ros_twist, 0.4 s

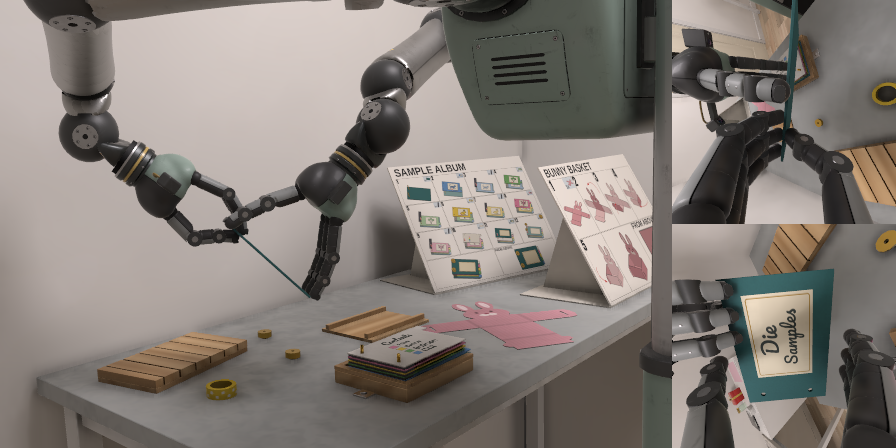R 425 118 197, 39 58 -72, -39 -60 -70, 126, tips 0 -76 145, 23 74 147, 0 74 147, -23 74 147. L 499 130 227, -45 -64 -62, 35 51 -79, 0, tips 0 9 145, 23 -7 146, 0 -7 147, -23 -6 146. Base. Camera -289 830 376, 64 -76 -14, -77 -64 -4

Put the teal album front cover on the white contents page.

right_twist: {linear: {x: 0.006, y: 0.006, z: -0.014}, angular: {x: 0.03, y: -0.05, z: 0.00}}
right_gripper: {position: 0.126}
right_thumb: {thumb_x: 0.000, thumb_y: 0.000, thumb_z: 0.000}
right_index: {index_x: 0.000, index_y: 0.000, index_z: 0.000}
right_middle: {middle_x: 0.000, middle_y: 0.000, middle_z: 0.000}
right_ring: {ring_x: 0.000, ring_y: 0.000, ring_z: 0.000}
left_twist: {linear: {x: 0.000, y: -0.001, z: 0.000}, angular: {x: 0.00, y: 0.00, z: 0.00}}
left_gripper: {position: 0.000}
left_thumb: {thumb_x: 0.000, thumb_y: 0.000, thumb_z: 0.000}
left_index: {index_x: 0.000, index_y: 0.000, index_z: 0.000}
left_middle: {middle_x: 0.000, middle_y: 0.000, middle_z: 0.000}
left_ring: {ring_x: 0.000, ring_y: 0.000, ring_z: 0.000}
cmd_vel: {linear: {x: 0.000, y: 0.000}, angular: {z: 0.000}}
